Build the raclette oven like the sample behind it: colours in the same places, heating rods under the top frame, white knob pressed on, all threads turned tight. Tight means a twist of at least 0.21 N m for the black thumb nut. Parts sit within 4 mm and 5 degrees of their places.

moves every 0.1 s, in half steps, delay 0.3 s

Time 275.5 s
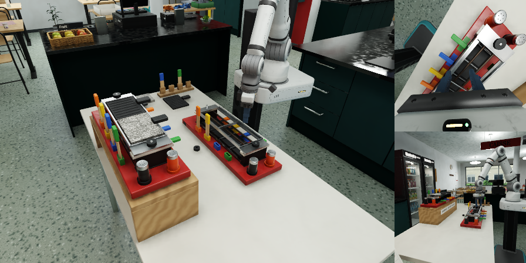C534 R550642488500600499469499405043e575507536

R504502496
R504500500500498500500
hold
hold
hold
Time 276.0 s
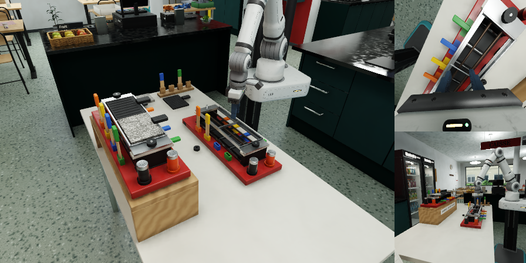C534 R544642492500600500464500407043e571508538

B500500500
hold
hold
hold
R516502459500472500497
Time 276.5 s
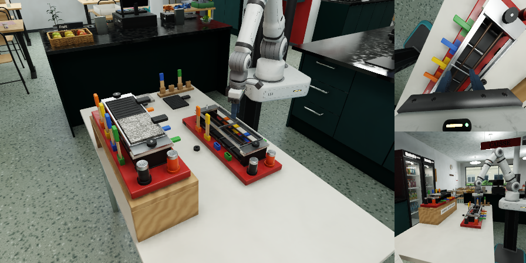C534 R544642493500600500465500406043e571507538

R534502418500446500500
R543504394500432500500
R543506396500432500500
R541504400500430500500
R541504400500432500500
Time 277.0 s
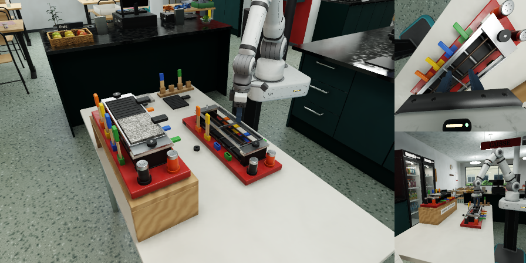C534 R549643479500600500494500400040e574511531

R538504410500440500500
R529502429498452500500
R516500459498472498500
hold
hold
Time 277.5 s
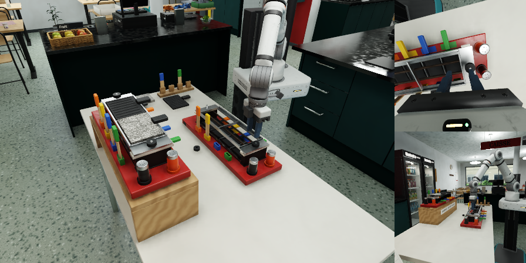C534 R559644456499600501548501412040e578519518

hold
hold
hold
hold
hold
R502516494
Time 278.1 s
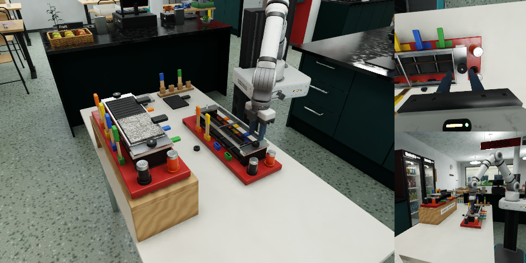C534 R559644454500600500551500414040e578520517

R504530490
R504532490500502502500
R500522496
R500516502500500500500
R500516502
R500510498
hold
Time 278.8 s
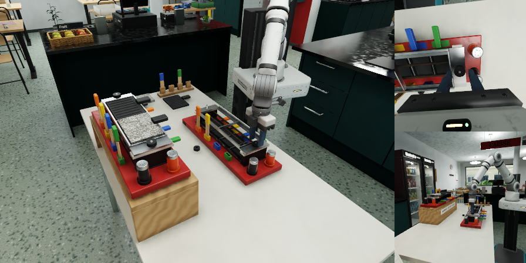C534 R560650453499600500551500414040e577523513

hold
R500500502500500500484
R500500500
hold
hold
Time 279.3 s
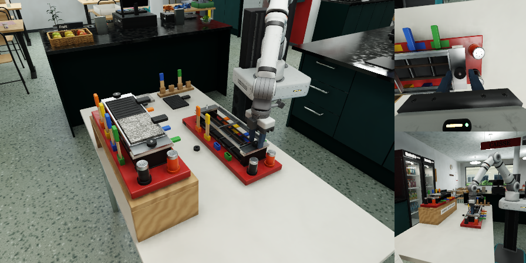C534 R560652453500600500551500414040e577524512

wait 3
R500500500500500500494
hold
hold
R500500500500540500500
R500500500500580500500
R500500500500602500500
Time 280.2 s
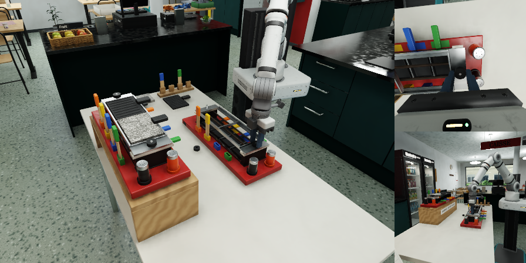C534 R560652453500600500551500414028e577524512

R500500500500602500500
R500500500500602500500
R500500498500602500500
R500500498500602500500
R500500498500602500500
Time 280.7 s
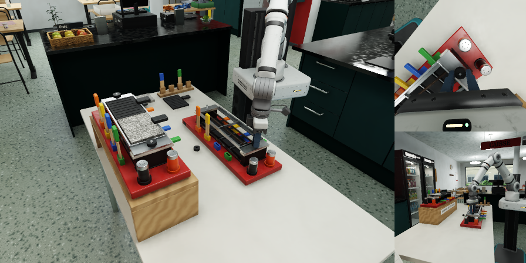C534 R560652453500600500473500404028e577524512

R500500498500602500500
R500500498500604500500
R500498498500604500500
R500498498498596500500
R500498498498562500500
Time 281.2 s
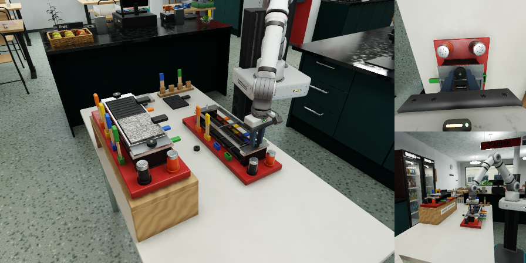C534 R560652453500600501407500462028e577524512

hold
R498498498500504500500
hold
hold
R498498498498454500510
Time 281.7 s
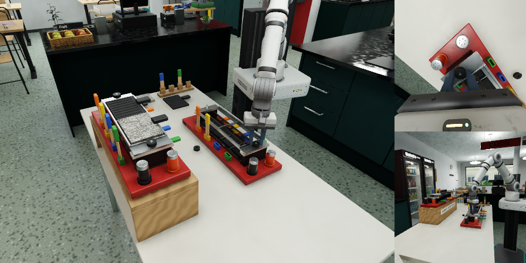C534 R560652453500600500400500507028e577524512

R498498498498408500500
R500498500500384500500
R500500500500384500500
R500500500500384500500
R500500500500384500500
R500500502500384500500
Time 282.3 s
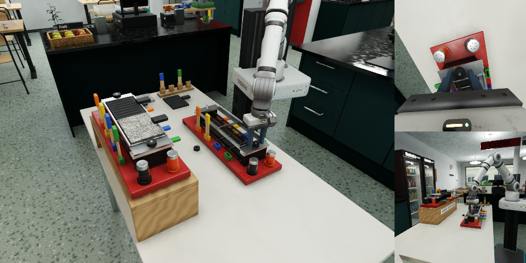C534 R560651453500600500414500448038e577524512

R500500500500384500500
R500500500500384500500
R500500500500384500500
R500500500500384500500
R500500500500384500500
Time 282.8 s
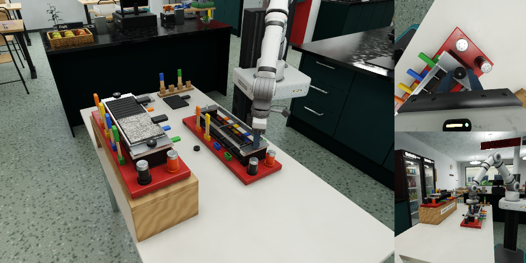C534 R560652453500600500500500400038e577524512

R500500500500384500500
R500500502500384500500
R500500502500384500500
R500498500500384500500
R500498500500384500500
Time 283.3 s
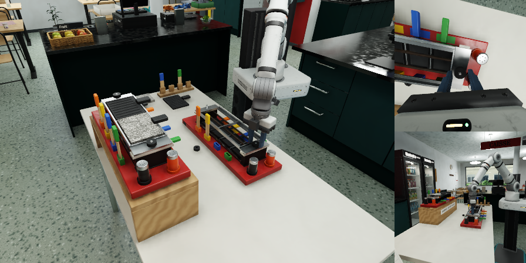C534 R560652452500600500585500448038e577524512

R500500500500398500486
R500500500500474500500
R500500500500558500500
R500500500500606500500
R498500498500618500500
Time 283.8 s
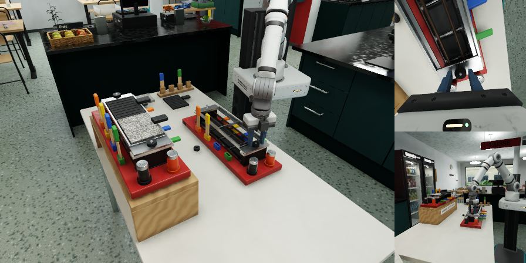C534 R560652453500600500593500538036e577524512

R498498498500618502500
R498498498500616502493
R498498498500616500504
R498498498498616500500
R498498498500616502500
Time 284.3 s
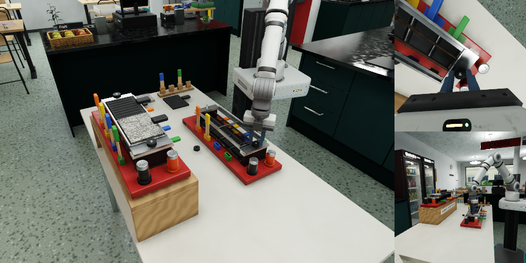C534 R560652453500600501586500449029e577524512

R498498498500616502500
R498498498500618500500
R498498498498618500500
R498498498500616500500
R498498498500616502500
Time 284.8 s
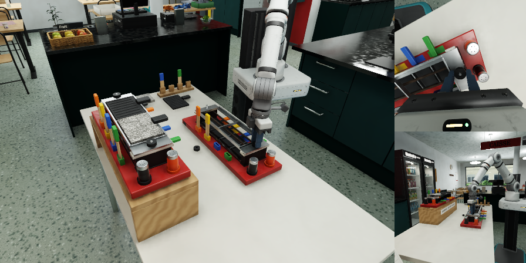C534 R560652453500600501502501400029e577524512

R498498500500616502500
R498498498500616500500
R498498498498616500500
R498498498500610500500
R498498500500572502500
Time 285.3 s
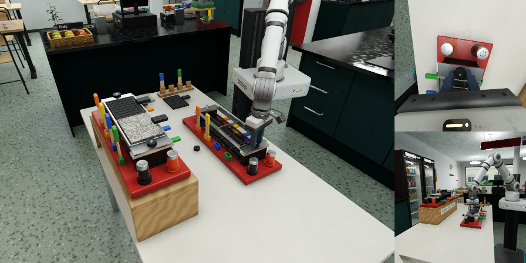C534 R560652453500600501415500447029e577524512

hold
hold
hold
R500498500500456500511
R500498500500410500500
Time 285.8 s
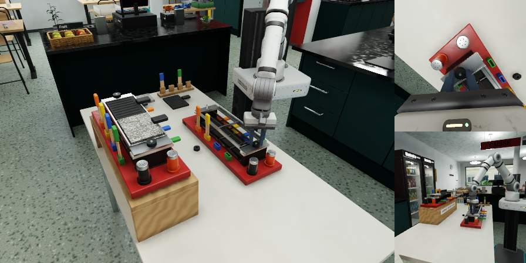C534 R560652453500600500400500506027e577524512

R500498500500386500500
R500500500500384500500
R500500500500384500500
R500500500500384500500
R500500500500384500500
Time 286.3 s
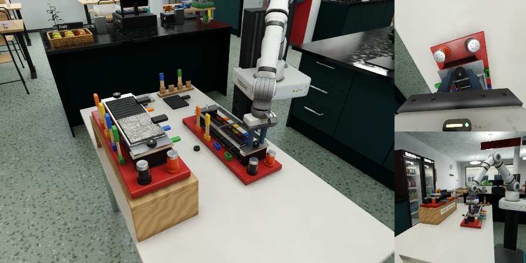C534 R560652453500600500415500448038e577524512

R500500500500384500500
R500500500500384500500
R500500500500384500500
R500500502500384500500
R500500502500386500500
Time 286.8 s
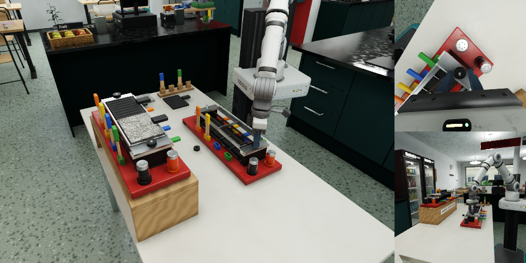C534 R560652452500600500500500400038e577524512

R500498500500386500500
R500498500500384500500
R500498500500384500500
R500500500500384500500
R500500500500384500500
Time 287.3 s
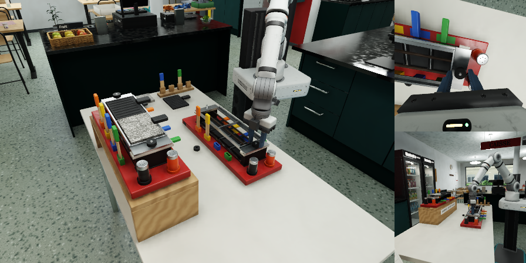C534 R560652453500600500585500448038e577524513

R500500500500398500462
R498500500500468500500
R498500500500546500500
R498500500500590500500
R498500500500600500500
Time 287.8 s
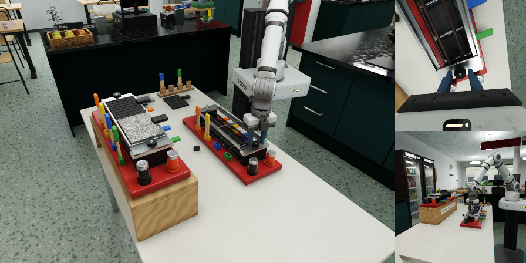C534 R560652453500600500592500538032e577524513

R498500500500602500500
R498500500500602500500
R500500500500602500500
R500500500500500500500
hold
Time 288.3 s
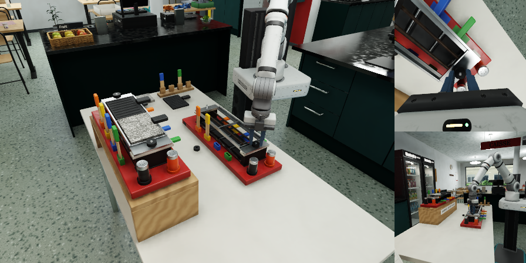C534 R560652453500600500593500464027e577524513

hold
hold
hold
R500500500500498500500
R500500500500510500500
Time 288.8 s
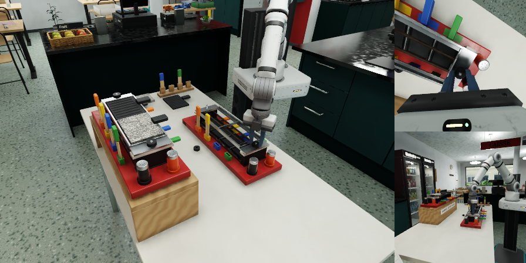C534 R560652453500600500589500455027e577524513

R500500500500522500500
R500500500500530500500
R500500500500532500500
R500500500500524500500
R500500500500514500500
hold
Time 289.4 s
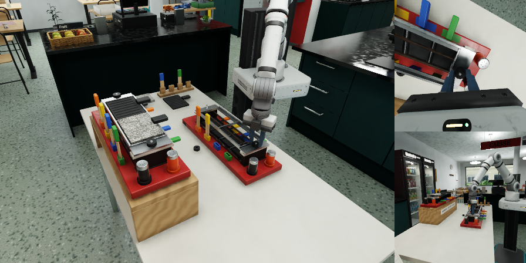C534 R560652453500600500583500444027e577524513

hold
R500500502500506500513
hold
hold
hold
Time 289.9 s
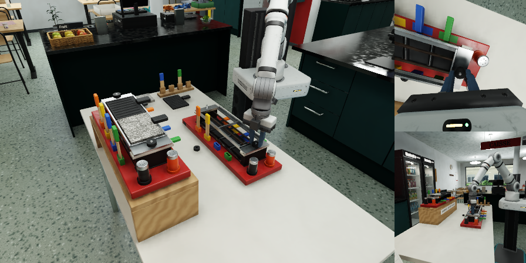C534 R560652453500600500579500439027e577524513

hold
hold
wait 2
R500486500
R498470500500502500510
R486456505498516500500
